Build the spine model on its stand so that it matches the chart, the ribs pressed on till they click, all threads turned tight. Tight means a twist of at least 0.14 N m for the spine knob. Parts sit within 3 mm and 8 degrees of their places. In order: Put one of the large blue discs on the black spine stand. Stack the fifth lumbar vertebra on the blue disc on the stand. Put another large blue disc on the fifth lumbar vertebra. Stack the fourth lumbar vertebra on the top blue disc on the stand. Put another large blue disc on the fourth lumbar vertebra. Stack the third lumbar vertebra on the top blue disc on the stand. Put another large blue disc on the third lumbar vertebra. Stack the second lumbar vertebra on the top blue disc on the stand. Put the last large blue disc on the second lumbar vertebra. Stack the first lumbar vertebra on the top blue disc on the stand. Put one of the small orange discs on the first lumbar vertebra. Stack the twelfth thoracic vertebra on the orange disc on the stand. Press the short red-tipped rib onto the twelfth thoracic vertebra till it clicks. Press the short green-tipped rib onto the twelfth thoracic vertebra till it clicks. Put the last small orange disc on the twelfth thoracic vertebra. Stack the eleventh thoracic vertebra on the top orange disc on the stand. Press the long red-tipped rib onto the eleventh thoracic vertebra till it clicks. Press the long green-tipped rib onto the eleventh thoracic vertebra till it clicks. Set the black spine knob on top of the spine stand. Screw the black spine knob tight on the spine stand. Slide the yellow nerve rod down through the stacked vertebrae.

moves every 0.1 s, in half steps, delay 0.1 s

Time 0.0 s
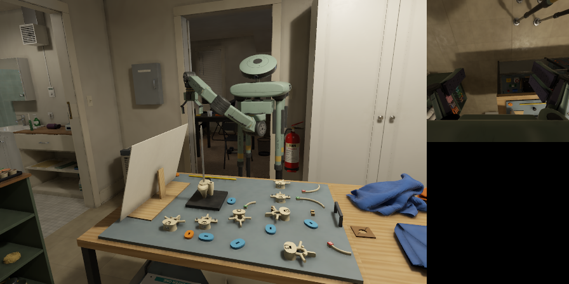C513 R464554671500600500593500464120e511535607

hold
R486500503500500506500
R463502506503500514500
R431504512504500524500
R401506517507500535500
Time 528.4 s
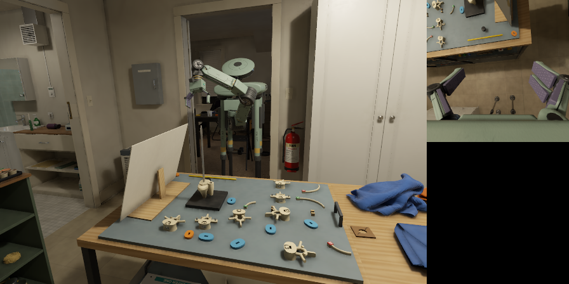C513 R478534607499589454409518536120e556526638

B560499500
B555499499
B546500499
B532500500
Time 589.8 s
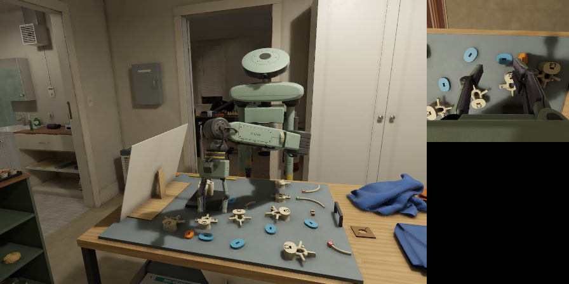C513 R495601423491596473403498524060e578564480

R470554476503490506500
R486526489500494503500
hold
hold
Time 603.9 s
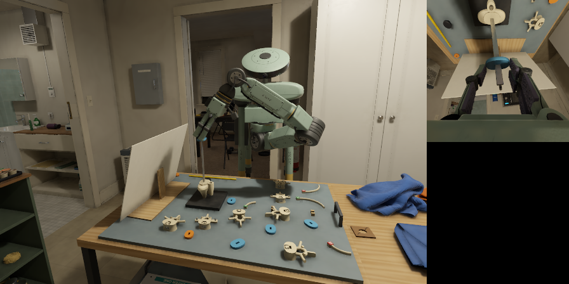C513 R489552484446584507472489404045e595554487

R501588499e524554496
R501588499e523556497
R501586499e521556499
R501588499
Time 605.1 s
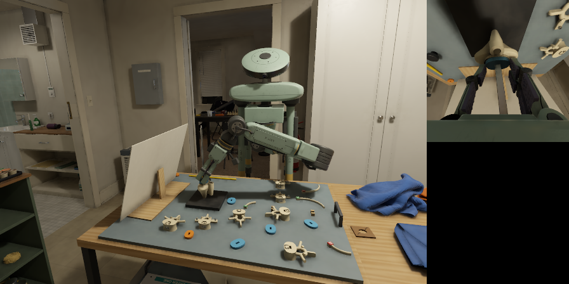C513 R489594484446584506472489405049e605579486

hold
hold
hold
R521492496497504497500
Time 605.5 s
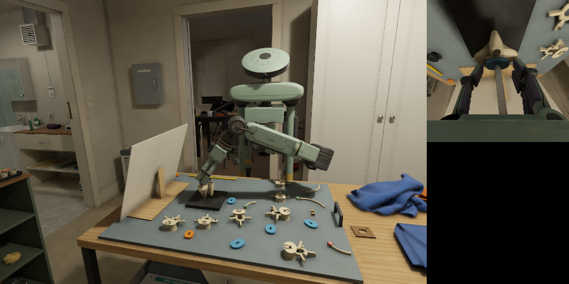C513 R489594484446584507472489405059e605579486

R547484490493510496500
R569478482484526493500e531500517
R578478476477542489503e525500514
R571482472473552484500
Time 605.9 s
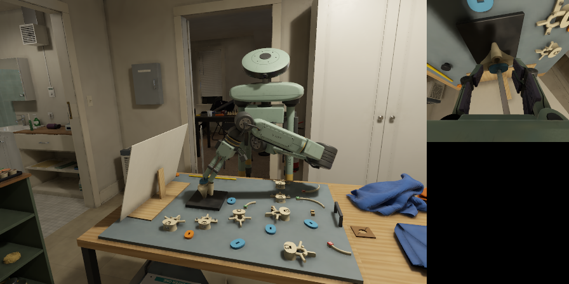C513 R499591482450586506460483410059e609579489

R560486472472556483500
R550490473473558482500
R543490475477558483500e499466501
R538492476479558482500e504448507
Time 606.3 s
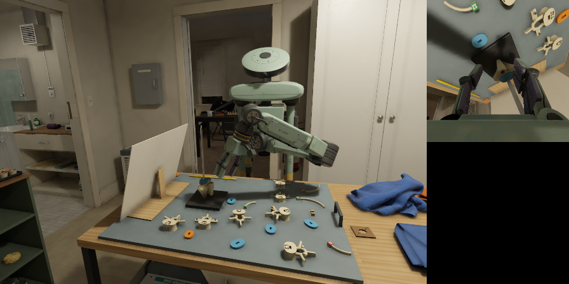C513 R511588476462592507427475437062e611577490

R537494475480560483500e508432514
R537496475482560484503e506426517
R537500475483560483500e504430518
R538504476485560482500e501434518
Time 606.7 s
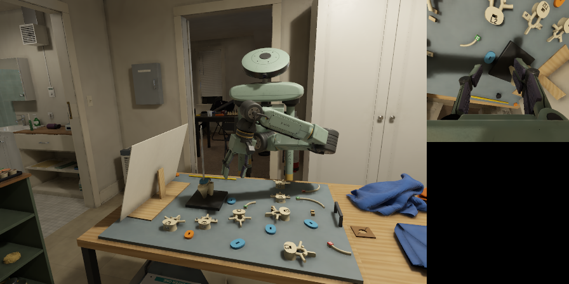C513 R520587470478597507404480482065e612561493

R540508475487560482500e496458510
R541510473490560482500e494464508
R540514472492560480500e493468507
R543514472493560479500e490480501
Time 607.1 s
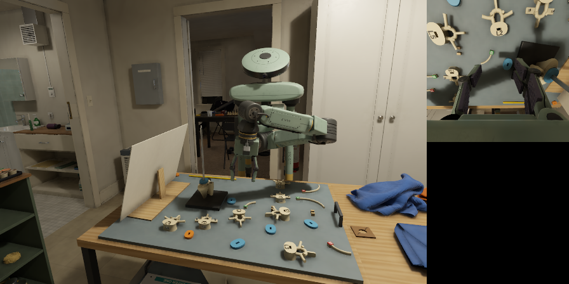C513 R528589465494600505403493525065e612553495

R541516473496562479500e490482501
R541518473499560479500e491474506
R545520472500560477500e492480503
R545522472502560476500
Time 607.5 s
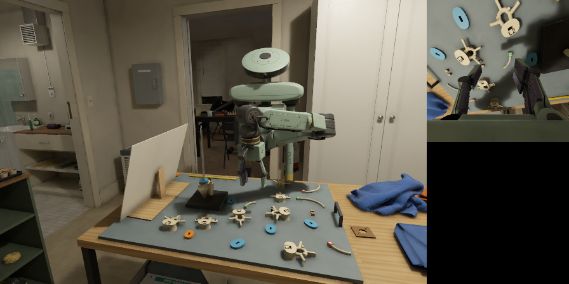C513 R537593459511599503423507564065e610549496

R547524470506560475500e492494497
R545526472509558475500e490492499
R548526472510558473500
R547528470513558473500e489486500
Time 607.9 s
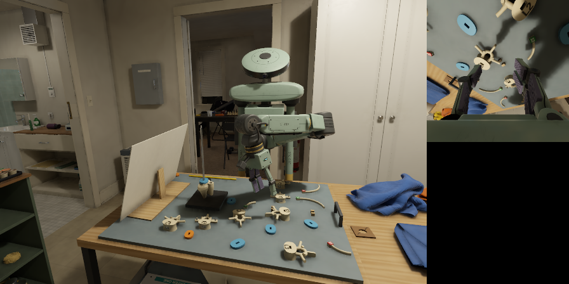C513 R546597454528596500453513587065e609548495

R547528470516556473500e489478503
R545528472516554473500e489486500
R544528473517550475500
R537524478516540479500
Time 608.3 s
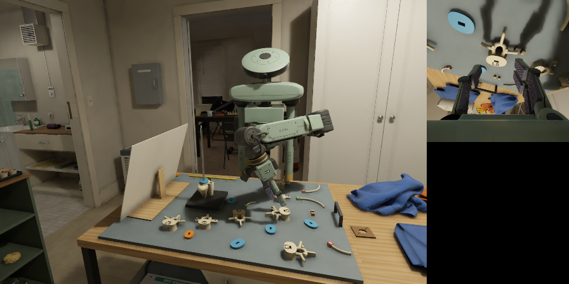C513 R555603448545589496493508599065e606546495

R527516485511528483500
R514508492507516490500
hold
hold
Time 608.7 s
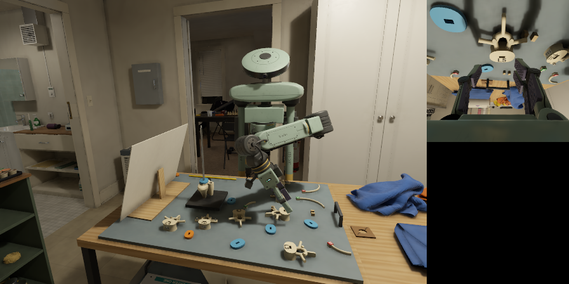C513 R560606445553585494511500599065e605547494

hold
R499518507
R496536513499498501500
R496544513
R497536508500498500500
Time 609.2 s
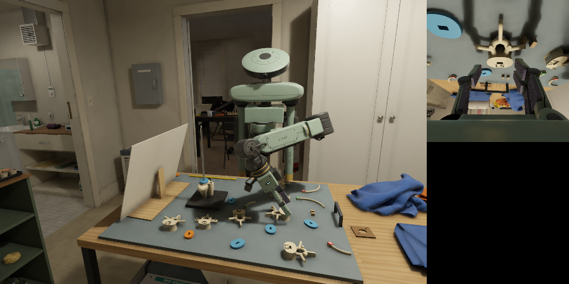C513 R560611446552585494511501599065e606548494

R499520504
R500508500
hold
R500500500500500500478
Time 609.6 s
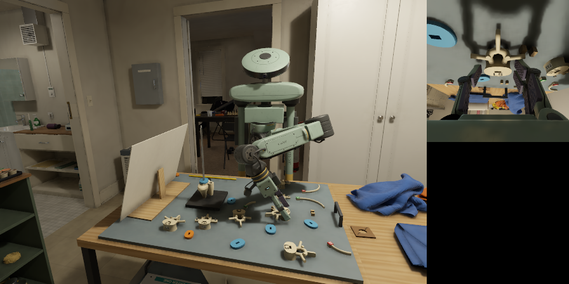C513 R559614447553585494510500599065e606550493

hold
hold
hold
hold
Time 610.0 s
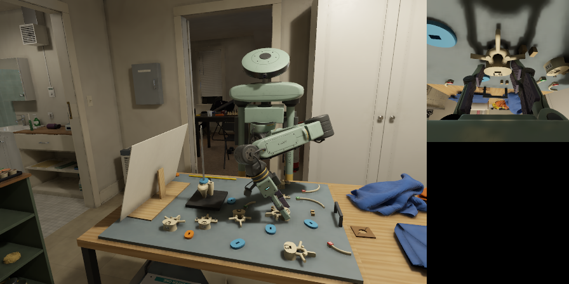C513 R559614447553585494510500599051e606550493

hold
hold
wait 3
R496476501496494504500
R489450503493486510500
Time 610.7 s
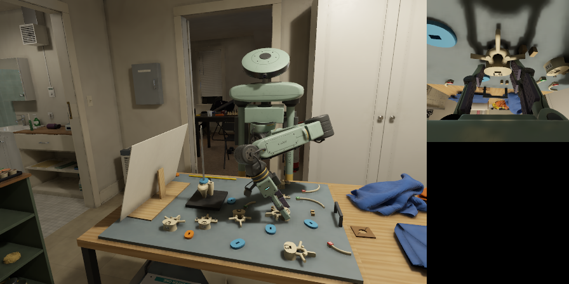C513 R559614447553585494510501600051e606550493

R477426508487472518500
R467420513482458524500
R460420514480448528500
R458426514481446530500
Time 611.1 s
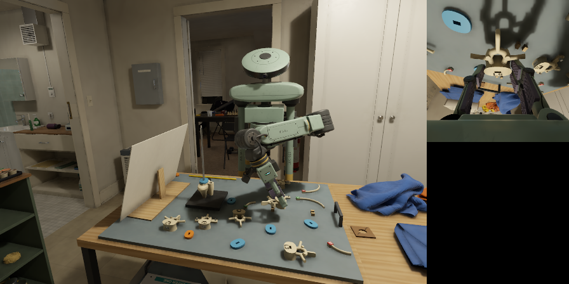C513 R554599449541591495486511598051e607543497

R458434514486446531500
R460438514487446530500
R460440514490442530500
R459442515493442530500
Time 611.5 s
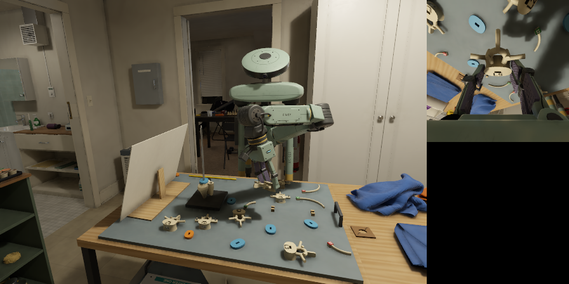C513 R545586452522598498447514584051e608539500

R458442514496442530500
R458442514500442528500e503488508
R456442515503442528500e501506496
R455446517506442525500e500508494
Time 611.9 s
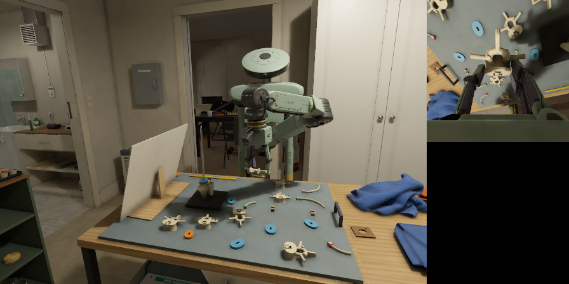C513 R537573455502600501416501554051e609537502

R455446520507440524500e497498500
R455446520511442523500e493502496
R452444522514442523500e493500496
R450446521515442521500e489502491
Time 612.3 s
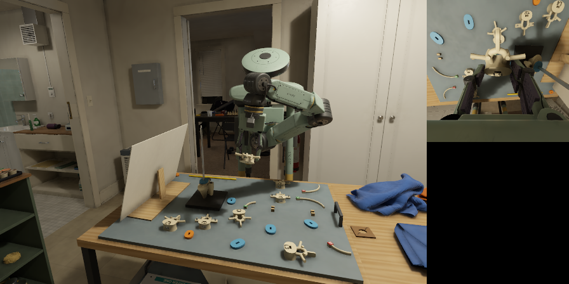C513 R527562459484599504403483515051e608537501

R448444524518440518500e486498491
R448448527520442517500e482504487
R446448528524442516500e477498489
R442450529525444514500e473498487
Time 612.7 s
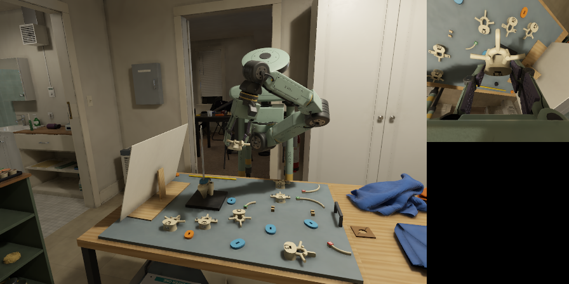C513 R516551464469595506409472471051e604537499

R439448532528444511500e468496484
R438450537531444509500e462500481
R436450538532442507500e458500480
R436452538534444506500e458494486
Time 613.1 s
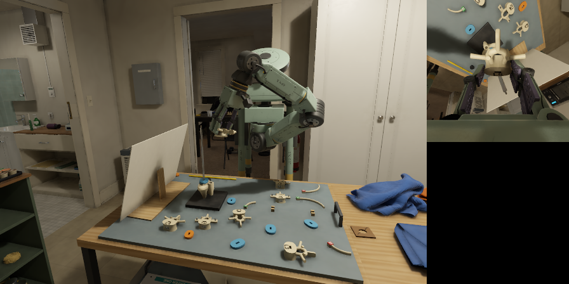C513 R504540471458590511431476432051e596536495

R438452537533446504500e462482496
R439454538533448504500e460486494
R450466529527458504500e469490497
R465480521520470503500e480492500
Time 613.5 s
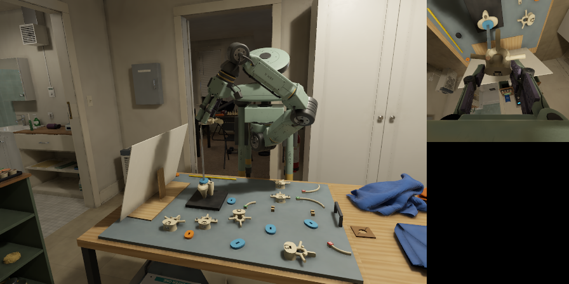C513 R493531478452587514458491410051e589533495

R482490510513484501500
hold
hold
hold
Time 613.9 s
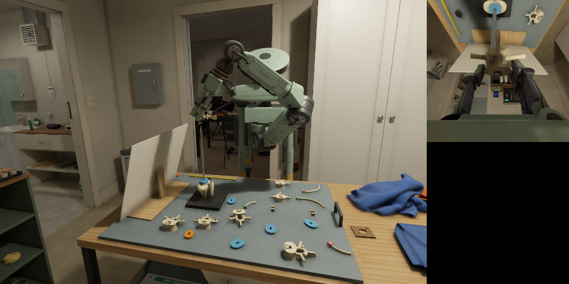C513 R488529481449585515471500404051e587532495

hold
R503508508
R504518516500498500500
R504524516
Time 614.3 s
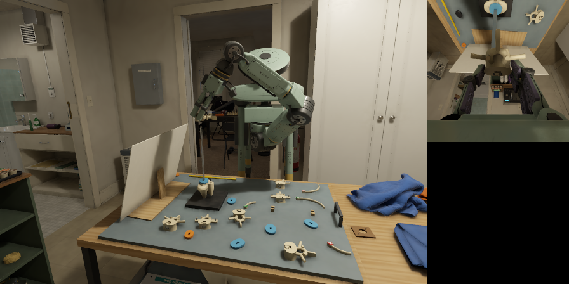C513 R488530483449585515472500404051e588533495

R504524510
R501514504
R501506501
hold
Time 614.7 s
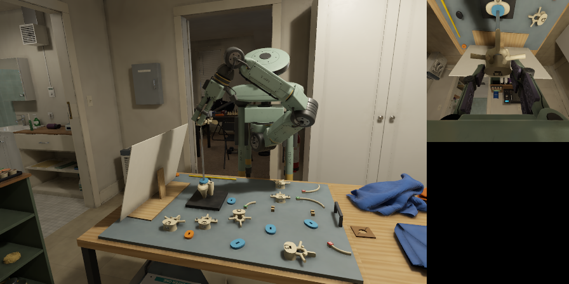C513 R489534484449585515472500404051e591534494

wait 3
R500502500
R500506500
R500508500
hold
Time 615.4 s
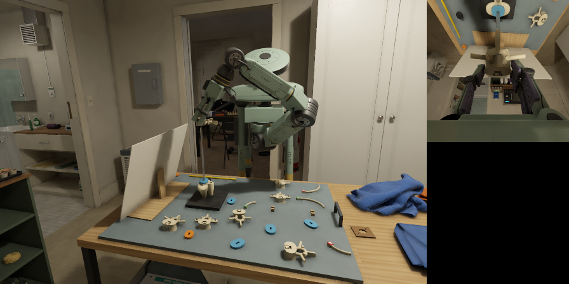C513 R489534484449585515472500404051e591535494

R501502499
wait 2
R503500500
R503504500
R503508500
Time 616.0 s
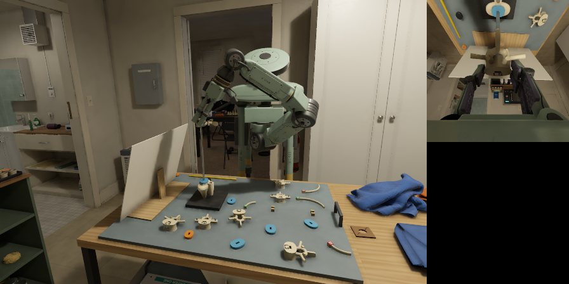C513 R489535484449584515472500404051e592535494

R500510500
R500512500
R500510500
R503506500
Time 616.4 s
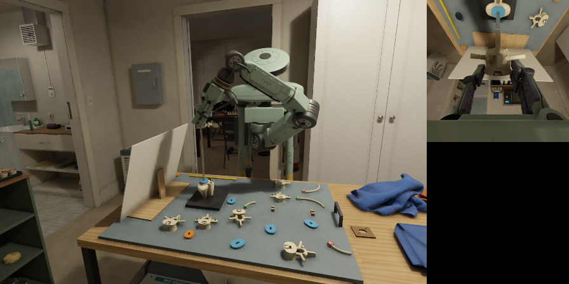C513 R489537484449584515472500404051e593536494

hold
R503502497
hold
R500504497
R500506497
R501510499
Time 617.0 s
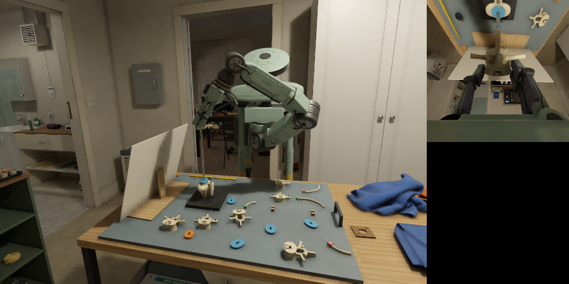C513 R489538484448584515472500404051e593537494

R501512499
hold
hold
R501518499
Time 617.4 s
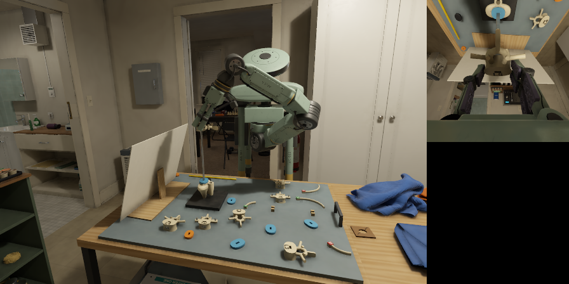C513 R489539484449584515472500404051e593537494

R500538500
R500560500
R500574500
R500584500e524548487
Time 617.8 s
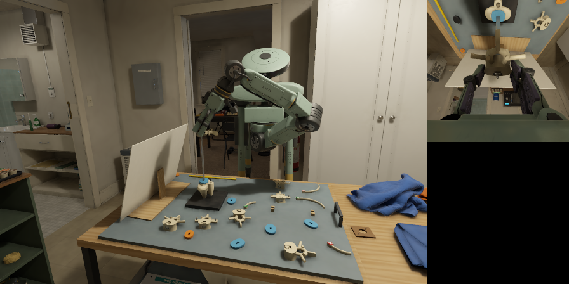C513 R489546484449585515472500404051e596540493

R500584500
R501586499
R501586499
R500584500
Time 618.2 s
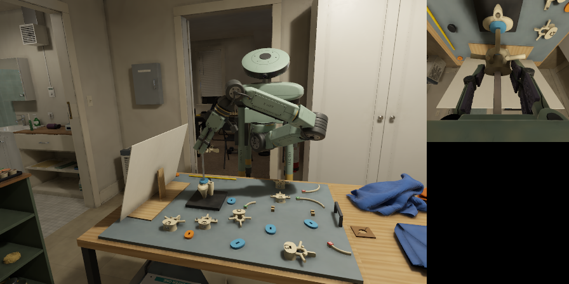C513 R489566484449585515472500404051e602552490

R500586500
R500582500e516546493
R501576499
R501560499
